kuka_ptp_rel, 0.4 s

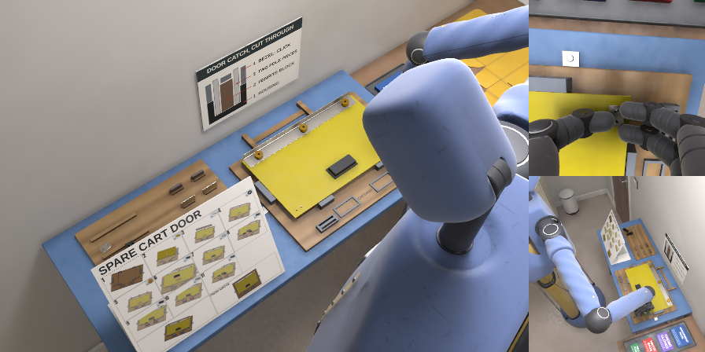R joints 88 95 -125 108 -55 -11 -66, 384 -715 22, -1 0 -100, -97 25 1, 4, tips 0 -14 157, 15 13 159, -15 13 159. Torso joints 911. Base. Camera 17 407 1402, 36 -46 -81, -79 -62 1

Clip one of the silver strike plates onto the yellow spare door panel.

PTP_REL {A1 -0.38, A2 -0.32, A3 -0.34, A4 -0.39, A5 0.78, A6 0.15, A7 -0.13}
GRIP(0.0)
SET_thumb({thumb_x 0.0, thumb_y 10.9, thumb_z -6.7})
SET_index({index_x 0.0, index_y -8.8, index_z -4.6})
SET_middle({middle_x 0.0, middle_y -8.9, middle_z -5.3})
